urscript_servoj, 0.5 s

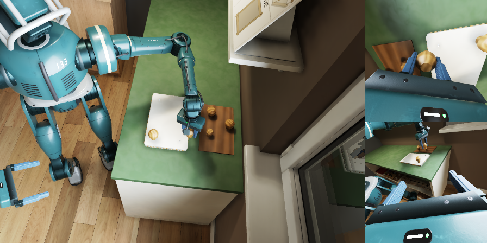R joints 29 34 -12 105 -71 86 -54, 425 -118 237, -7 95 -32, 100 8 2, 110. L joints 7 82 -11 107 77 -85 147, 382 474 104, 8 5 -100, -78 -62 -9, 44. Torso joints 372. Base. Camera 862 98 1165, -43 30 -85, 41 91 11
servoj([0.5074, 0.5908, -0.2081, 1.8324, -1.2469, 1.5016, -0.9461]) # right
rq_move(0) # right
servoj([0.1200, 1.4383, -0.1980, 1.8595, 1.3470, -1.4795, 2.5636]) # left
rq_move(154) # left
set_torso([0.372])
set_base([0.000, 0.000, 0.0000])

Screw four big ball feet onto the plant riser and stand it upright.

servoj([0.1915, 1.3247, -0.2484, 1.8828, 1.3264, -1.5954, 2.7817]) # left
rq_move(179) # left
set_base([0.000, 0.000, -0.0001])
